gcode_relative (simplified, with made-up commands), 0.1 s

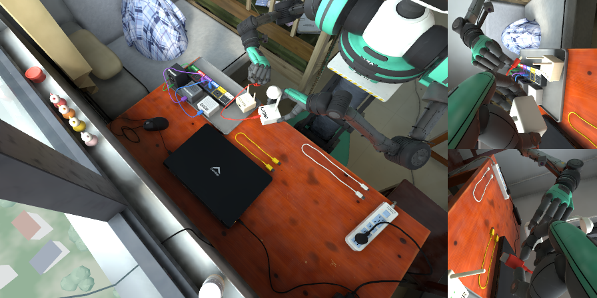R 415 -266 162, 60 26 -76, 0 94 33, 4, tips 17 31 110, 21 55 104, 7 45 63, -10 43 56, -22 42 51. L 470 -120 187, 55 -38 -74, 54 84 -3, 55, tips 17 -13 125, 22 -83 125, 4 -83 125, -12 -79 121, -27 -78 109. Base. Camera 910 81 878, -27 -31 -91, -71 71 -3

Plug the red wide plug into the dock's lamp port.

T1 G91 G1 X0.2 Y-13.2 Z6.9 A-2.0 B-3.6 C-0.3 S0.0
T1 M100 (thumb) 0.1 0.8 -0.9
T2 G91 G1 X-1.5 Y-12.2 Z4.3 A-0.2 B-0.1 C0.0 S39.9
T2 M100 (thumb) -1.7 0.0 0.0
T2 M100 (middle) 1.0 -0.4 0.7
